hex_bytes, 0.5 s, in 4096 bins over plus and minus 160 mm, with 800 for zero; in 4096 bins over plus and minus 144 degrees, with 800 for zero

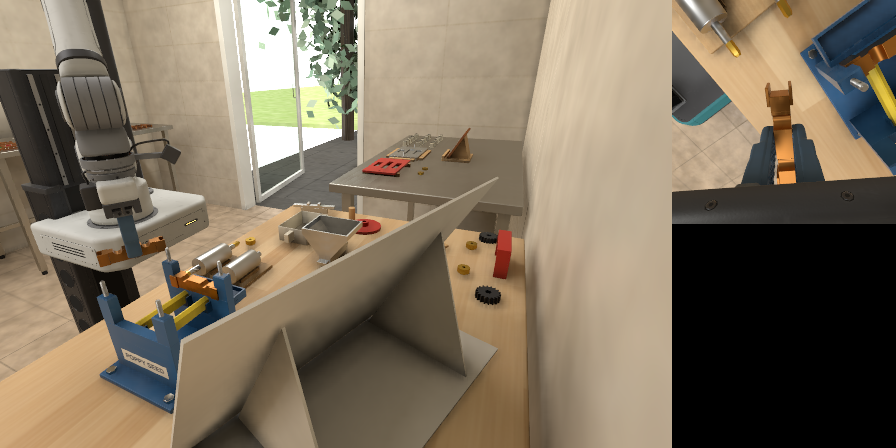R -340 257 518, 0 100 0, 56 0 -83, 14. Base. Camera 1245, -1 39 92, 100 2 0

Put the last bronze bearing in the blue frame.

7BDC5D4787FD7FEA08FEE800800800
